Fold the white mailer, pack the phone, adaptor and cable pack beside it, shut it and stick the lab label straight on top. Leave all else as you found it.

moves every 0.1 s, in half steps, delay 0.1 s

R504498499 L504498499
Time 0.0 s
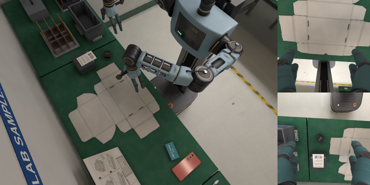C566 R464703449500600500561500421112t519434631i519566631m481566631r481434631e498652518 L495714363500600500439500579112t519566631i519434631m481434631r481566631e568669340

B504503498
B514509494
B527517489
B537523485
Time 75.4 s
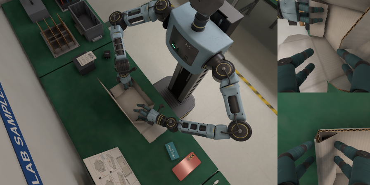C566 R482765381501600500560500420043t519470631i519529631m481530631r481471631e473707458 L505753332419539545534592481049t520536632i519471631m481472631r481549631e617699294

L499496496500450502500t499491499r500483500
Ri500500501 L497496497500464502500
Lr500495500
hold
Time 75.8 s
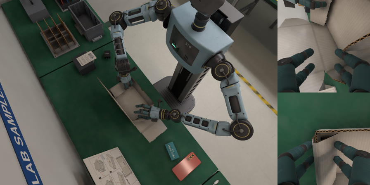C566 R483765382500600500560500420042t519470631i519529631m481529631r481471631e473707458 L505753330410538521537593491042t519530631i519471631m481472631r481531631e621702295

hold
hold
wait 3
L499502504
hold
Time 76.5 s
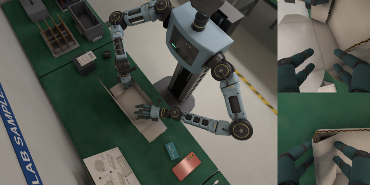C566 R483765382500600500560500420043t519470631i519529631m481529631r481471631e473707458 L505753330409537518536593493041t519529631i519471631m481472631r481529631e621703296

hold
Ri500500499
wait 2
L500486502
L500472502
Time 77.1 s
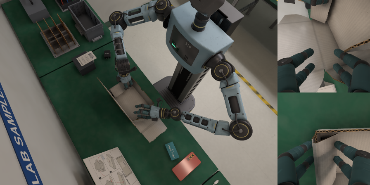C566 R483765382500600500560500420043t519470631i519529631m481529631r481471631e473707458 L504753330409537518536593493041t519528631i519471631m481472631r481529631e621703296

L503456505
L506448507503500497500
L510458508522502489500
L512472508540504479500
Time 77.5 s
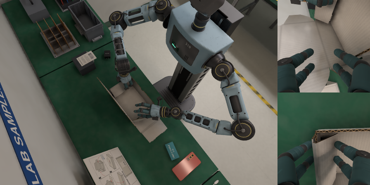C566 R483765382500600500560500420043t519470631i519529631m481529631r481471631e473707458 L505747331409537518537593493041t519528631i519471631m481472631r481529631e621699295

L510482508554506475500
L510486506556506475500
L507488505558504475500
L508490500559504472500
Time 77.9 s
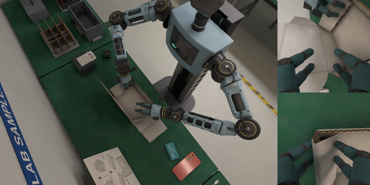C566 R483765382500600500560500420043t519470631i519529631m481529631r481471631e473707458 L507744333415542532549586515041t519528631i519471631m481472631r481529631e620690293

L508492498563504469500e445416494
Rm500499500 L509498496564504467500e452444499
R500500502 L510504500566506464500e463480498
L509508502566508464500e464504496
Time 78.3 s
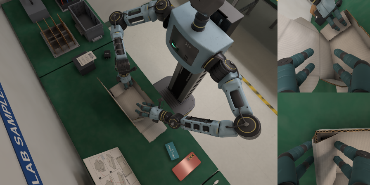C566 R483765382500600500560500420043t519470631i519529631m481529631r481471631e473707458 L508742333422541548561567542041t519528631i519471631m481472631r481529631e612677291

L505512503566508466500e468524495
L503516503566508466500e464540494
L501518504566508466500e466550495
Re502502498 L501520504567506468500e467560499
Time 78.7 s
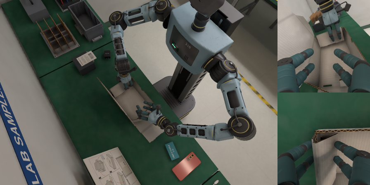C566 R483765382500600500560500420043t519470631i519529630m481529631r481471631e473707458 L509744333432533566574534559041t519528631i519471631m481472631r481529631e607679291

Ri500500501 L501518504555504473500e471554500
Re500496498 Le484536500
L502504502515502493500
hold
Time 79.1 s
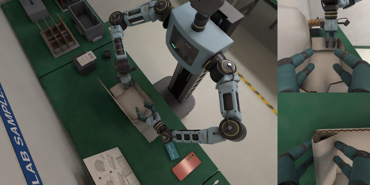C566 R483765382500600500560500420043t519470631i519530631m481529631r481471631e473707458 L509746334439520577578502562041t519528631i519471631m481472631r481529631e602687291

hold
hold
L502504498500488500500
L503510493500476500500e535522502
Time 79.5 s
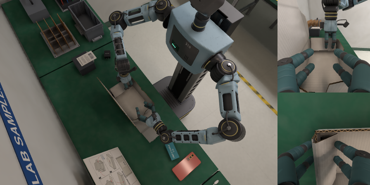C566 R483765382500600500560500420043t519470631i519530631m481529631r481471631e473707458 L509747334440519577579500562041t519528631i519471631m481472631r481529631e602688291

L504518491500472500500e546528504
L504522491500474500500e536528504
L503526495498482500500e515518503
L502524500e500516502
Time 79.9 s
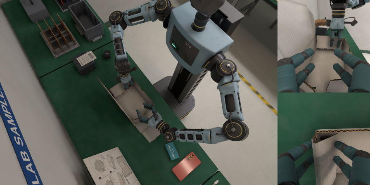C566 R483765382500600500560500420043t519470631i519530631m481529631r481471631e473707458 L509750332429519568569500572041t519528631i519471631m481472631r481529631e608691291

L500520502
L500516502500498500500
L502514502m500499499
Rm500499500
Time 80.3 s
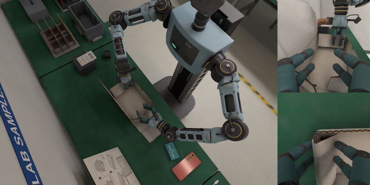C566 R483765382500600500560500420043t519470631i519530631m481530631r481471631e473707458 L509752332427519566567500574041t519528631i519471631m481472631r481528631e609693291

Lm500498500r500502500
Lm500497501r500504500
Lm500496501r500505500
Lm500495501r500506500
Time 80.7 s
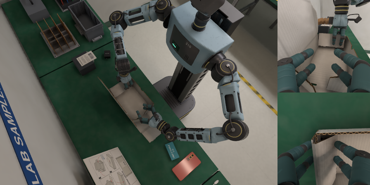C566 R483765382500600500560500420043t519470631i519530631m481529631r481471631e473707457 L509752332427520565567500575041t519528631i519471631m481474630r481525631e609693291

L500514502t500489500i500512500m500510501r500490500
L500516502
L500518502t500489500i500512500m500510501r500490501
L500516502t500496499i500506498m500504499r500495499
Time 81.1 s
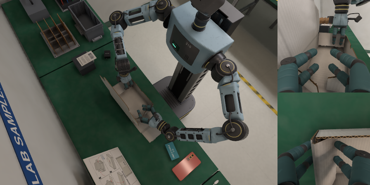C566 R483765382500600500560500420043t519470631i519530631m481529631r481471631e473707457 L509753332427520565567500575022t519519631i519481631m481484630r481517630e609693291

L500516502t500487495i500520491m500517492r500482492
L500518502t500478489i500532482m500529483r500470482
L500518502t500479489i500530482m500527483r500472482
L500516500t500489495i500517491m500518489r500480488
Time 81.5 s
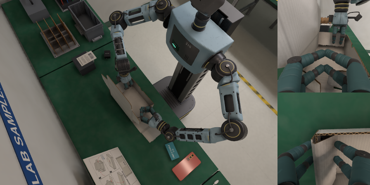C566 R483765382500600500560500420043t519470631i519530631m481529631r481471631e473707457 L509754332427519565567501575000t519507627i519497625m481496626r481506627e608694291

L500518500t500508505i500487506m500487506r500510505
Lt500509505m500484507
Lt500508503m500481507r500511504
Lm500481506
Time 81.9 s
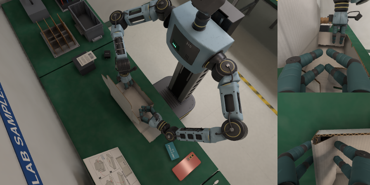C566 R483765382500600500560500420043t519470631i519530631m481530631r481471631e473707457 L510754332427520565567502575009t519514631i519488630m481494628r481509629e608694292

Lt500501500m500481506r500508502
Lt500499500m500480506r500509503
Lm500478505r500511503
Li500501500m500477505r500512504
Rt500505500i500494500r500504501 Lm500476505r500513504
R498506498502498502500
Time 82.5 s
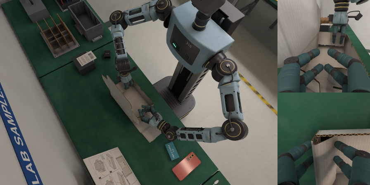C566 R483765382500600500560500420043t519470631i519530631m481530631r481471631e473707457 L510754333426520565566502575014t519515631i519485631m481492629r481509629e608695292

R498510498503496503500t500505500i500499500r500505500 Lm500474505r500515504
R498514498505496505500t500506500m500500499r500506500 Lm500473505
R498512498508496506500t500506500m500501500r500506500 Lm500472505r500516504
Rt500506500m500501500r500506500 Lm500474504r500501500
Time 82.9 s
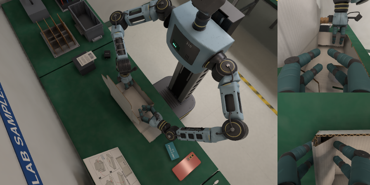C566 R483766382499600501561502421035t519477631i519528632m481529631r481476631e473707457 L510754333426520565566502575013t519515631i519485631m481489630r481518632e608694292

Rt500501500r500506500 Lm500474504r500494499
R493506497502500500500t500502499i500498499m500499500r500502499 Lr500492498
R494506499t500513495i500479494m500481495r500518493
R492504502t500524489i500463484m500464486r500533482 Lm500474504
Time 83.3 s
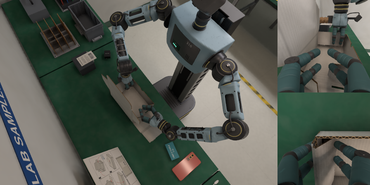C566 R483766383496600504562505422032t519480631i519529631m481530631r481480632e473707455 L511754333426520565566502575013t519515631i519485631m481487631r481517632e609694292

R490502502t500529484i500456475m500457476r500541472
R490502502500500498500t499523487i500465479m500469482r500536475
R492500502497500497500t499517490i500468480r500531478 Lm500484501
R493500504495500497500t500515492r500529480 Lm500486501
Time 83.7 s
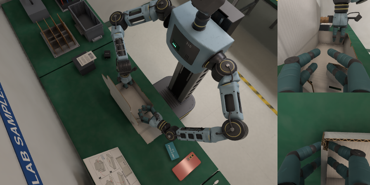C566 R482767383497600504561505421005t519493626i519514628m481513627r481492626e473707456 L510755333426520564566502575013t519515631i519485631m481478633r481514631e609695292

R493502504495500495500 Lm500489501
Ri500468480m500472483 Lm500491501
R493504504497498495500 Lm500493501
R495504503497498497500 Lm500494501
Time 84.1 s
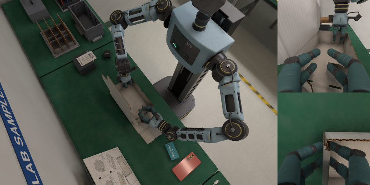C566 R482766384499600501561502421005t519494626i519515628m481514627r481493626e473707458 L510755332426520564566502575013t519515631i519485631m481477633r481515631e609695292

Lm500495501
Rt499513493i500467479m500471482r500527482 Lm500496501
Lm500497501
Lm500498501
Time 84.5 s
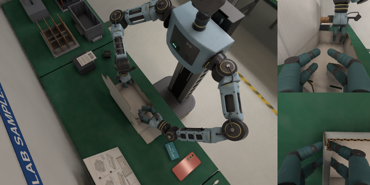C566 R482767384500600500562500421004t519494626i519515628m481514628r481493626e473707460 L510755332426520564566503575013t519515631i519485631m481480632r481514631e608695292

Lm500498501
Lm500498501
Lm500498500
Lm500499500
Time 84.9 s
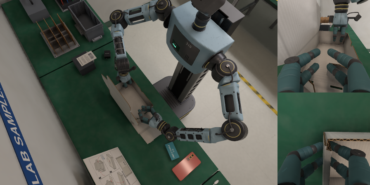C566 R482767384500600500561500421005t518494626i519515628m481514628r481493626e473707460 L510755332426520565566503575013t519515631i519485631m481482632r481515631e608695292

R498508500502500502500
R498512500505500503500t500513494i500467478m500470481 Lm500499501
R498516500
R498516500505498503500 Lm500499501
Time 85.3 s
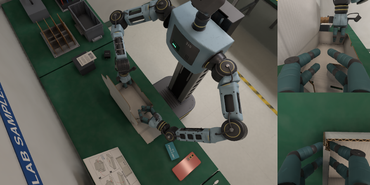C566 R481768384499600501561502421005t518494626i519515628m481514628r481493626e473707459 L509755332426520565567503575013t519515631i519485631m481484632r481515631e608695292

R500516500505498503500
R498518500507498503500
R498518500
Rt500515490i500469480m500472482r500529479 Lm500498500
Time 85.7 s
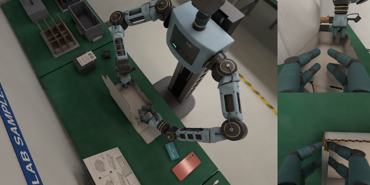C566 R481768384497600503561504421004t519494626i519514628m481513627r481493626e473708458 L510755332427520565567502575013t519515631i519485631m481485632r481514631e608695292

hold
hold
L498496500t500510500i500490500m500487500r500510500
R500518500502500500500 L498480500t500513500i500486500m500481499r500514500
L500460500m500479499
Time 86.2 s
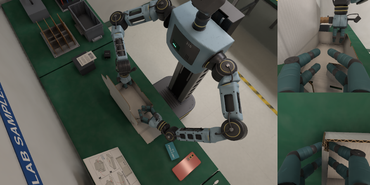C566 R481768384497600503562505421004t519494625i519514628m481513627r481493626e473708457 L510755332427520565567502575017t519517631i519484631m481484631r481516631e608695292

L499446504500504500500t500506500i500493500m500486499
R498518500500498498500 L493450514483516506500m500499500
R498516500497498497500 L483464522464530512500m500505501
R498516502495500495500 L474476529451542517500
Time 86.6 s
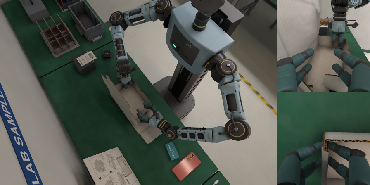C566 R481768384497600503561505421003t519494625i519514628m481513627r481493626e473708457 L510748333428521566568503573040t519528631i519472631m481466630r481528631e610691291

R498516502495500495500 L468482530445546519500
L468482532441548520500m500502500
L468482532441548520500
L469482534441548520500
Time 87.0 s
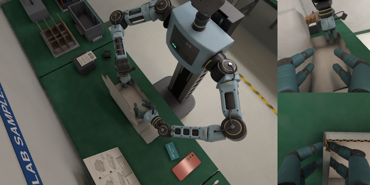C566 R481768384499600500561501421003t519494625i519514628m481513627r481494626e473708460 L506744338443535574582530549040t519528631i519472631m481471631r481528631e601685291

L465484535441548520500
L461488536441546520500
L455494537441546520500
L445502539441546520500
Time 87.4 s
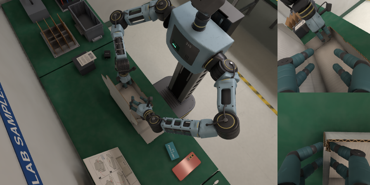C566 R481768384499600500561500421003t519494625i519514628m481513627r481494626e473708460 L500742344458554573586550512040t519528631i519472631m481471631r481528631e589675293

L436510543441548520500
L429516547441548520500
L425520548439546522500
L423522548439546522500
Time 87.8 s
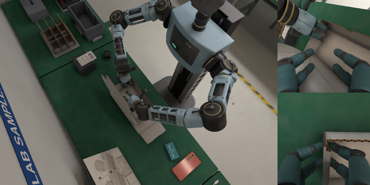C566 R481768384499600500561500421003t519494625i519514628m481513627r481494626e473708460 L491744350469573561577557470040t519528631i519472631m481471631r481528631e573667300

L422526553443544521500
L421538565453536517500
L423550575466524512500
L444550562481514506500
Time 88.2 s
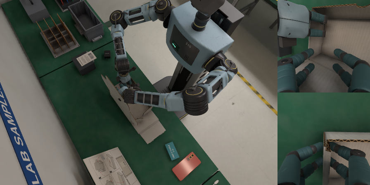C566 R481768384499600500561500421003t519495625i519514628m481513627r481494626e473708460 L478749358474587542558549435040t519528631i519472631m481471631r481528631e556663315

L471542535
R500514500 L491534512
L500530500
L503528497
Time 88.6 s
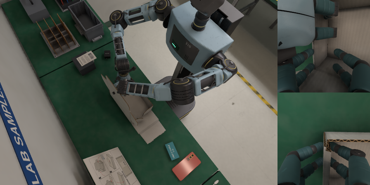C566 R481768384499600499561500421003t519495624i519514628m481513627r481494626e473708460 L471756366474589536553545428040t519528631i519472631m481471631r481528631e547667324

L505524495
R500514500502498498500 L503526495
L503526497m500503500
L502526498i500504501m500505500
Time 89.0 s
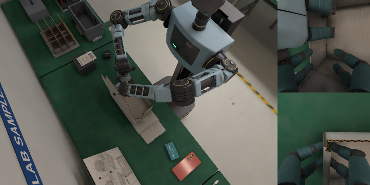C566 R481768384499600500561500421003t519495625i519514628m481513627r481494626e473708460 L472758365472589537552547428044t519528631i519469631m481468631r481528631e547668323

Li500505501m500507500
Li500506501m500508500
Li500508501m500509500
Li500509501m500510500
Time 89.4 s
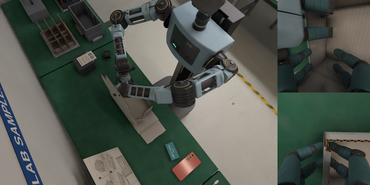C566 R481768384499600499561500421003t519495625i519514628m481513627r481494626e473708460 L472758365471588538551548429045t519528631i519467631m481467631r481528631e548669322

Li500510501m500511500
L498516502m500510500
L499502504i500511500m500511500
L499486504i500511500
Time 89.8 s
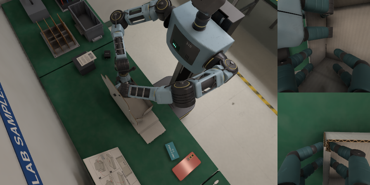C566 R481768384500600499561500421003t519495624i519514628m481513627r481494625e473708460 L472758365471588539551548429044t519528631i519468631m481469631r481528631e548669322

Rt500514493m500473483r500527481 L500474502m500510499
R500514500 L524460486495498497500
L557450462495498497500i500501499m500502499
L590454455488500491500i500495499m500495500
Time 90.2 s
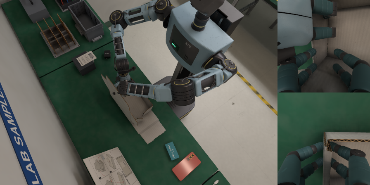C566 R481768384500600499561499421003t519495625i519514628m481513627r481494625e473708460 L472754365473589537553545428034t519528631i519478632m481478631r481528631e549665323

L613468464475500479500i500494500m500493500
L622484478462500470500i500495500
L626494488455500465500
L624506496455500465500
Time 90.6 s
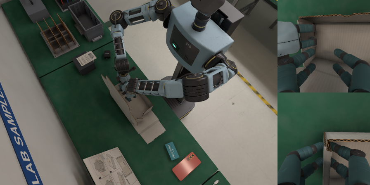C566 R481768384500600500561500421003t519495625i519514628m481513627r481494625e473708460 L489748359480595526556533424039t519528631i519473631m481473631r481528631e556650323

L623518507460500468500
L601542512470500476500
L561572509482500484500
L527596502492500492500e449550520
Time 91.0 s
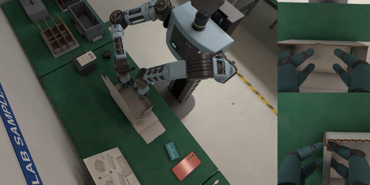C566 R481768384500600499561500421003t519495625i519514628m481513627r481494625e473708460 L508751359496600503559505419040t519528631i519472631m481472631r481528631e557639338

L505606497e447578483
L497596495505500493500e456592453
L492578494513500485500e470600433
L492554494517500478500e484592432
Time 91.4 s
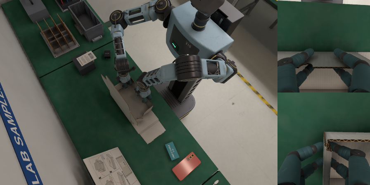C566 R481768384500600499562500421003t519495625i519514628m481513627r481494625e473708460 L512767359501600500559500419040t519528631i519472631m481472631r481528631e549649338

L490534490517500478500
L491518490514498480500
L491516490m500499501
Lr500500501
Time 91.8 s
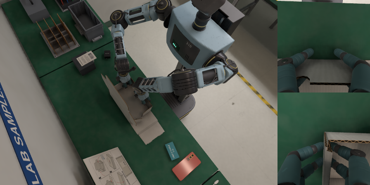C566 R481768384499600499561500421003t519495625i519514628m481513627r481494625e473708460 L512772359510599507558500419041t519529631i519471631m481473630r481528630e547659329

L489516488508496490500t500499500
Lm500498502r500500502
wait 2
R500510500t500511494i500472483m500475486r500525484
R500506500t500507497i500478489m500482491r500519490 Lt500501500
Rt500504499i500483492m500487494r500514493 Lr500501502
R500504500t500502500i500486494m500490496r500511495 Lm500497502
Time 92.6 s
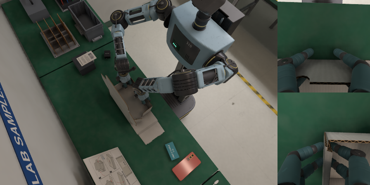C566 R481768384500600499561500421003t519495625i519515628m481513627r481494626e473708459 L512772359511599508558500418040t519528631i519471631m481472631r481528631e547659329

Rt500501500i500488495m500492497r500509496
Rt500500501i500490496m500494498r500508497
Rt500499501i500491497m500495498r500506498
Ri500492497m500496498 L490518490
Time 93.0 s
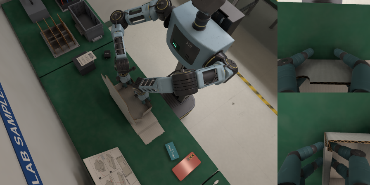C566 R481768384500600499561500421005t519494626i519515628m481514628r481493626e473708459 L512772359511599508558500418040t519528631i519471631m481472631r481528631e547659329

Ri500493497m500497499r500505498
Lm500496502
Ri500494498m500498499r500504499 Lr500502502
Rt500499500
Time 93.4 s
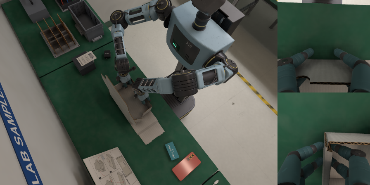C566 R481768384500600499561500421006t519493627i519516629m481514628r481493627e473708459 L512772359512599508558500419040t519528631i519472631m481472631r481528631e547660329

L490518490508496488500
Rt500499501 L487518489511496483500
Ri500494498 L487516487516496480500
L487516487517496478500m500495502
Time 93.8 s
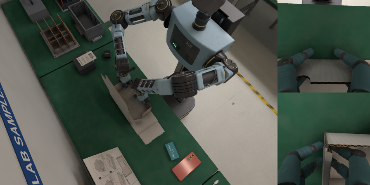C566 R481768384500600500562500421008t519492627i519516629m481514628r481492627e473708459 L511771359516598510558499419040t519528631i519472631m481473631r481528631e547661328

L487518487516496480500
hold
Rm500498500 Lr500503501
hold
